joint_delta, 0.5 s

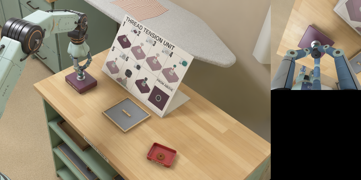R joints -14 39 67 -3 63 112, 582 150 96, 1 0 -100, -11 -99 0, 21, tips 0 -17 146, 17 4 145, -14 13 146. Torso joints 192. Camera -287 -783 1136, 60 42 -68, 61 -79 5

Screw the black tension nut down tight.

R500498503499499591485t501509496i483505494m507482493
